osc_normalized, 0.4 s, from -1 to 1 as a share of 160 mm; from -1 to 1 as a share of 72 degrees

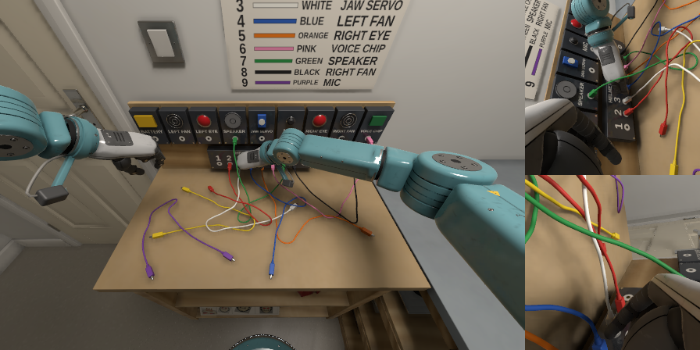R 639 40 60, 62 1 -79, -1 100 0, 10, tips 16 29 124, 15 66 125, 6 42 73. L 490 267 196, 34 24 -91, -58 81 0, 11, tips 15 -28 124, 15 -65 126, 7 -43 74. Base. Head 0 46. Camera 178 0 493, 70 0 -72, 0 -100 0

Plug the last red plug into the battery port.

[-0.269, -0.004, 0.307, 0.000, 0.000, 0.000, 0.78, 0.000, 0.000, 0.000, 0.000, 0.000, 0.000, 0.001, 0.004, 0.006, 0.000, 0.000, 0.000, 0.000, 0.000, 0.000, 0.77, 0.000, 0.000, 0.000, 0.000, 0.000, 0.000, 0.000, 0.000, 0.000, 0.000, 0.000, 0.000, 0.000, 0.000]
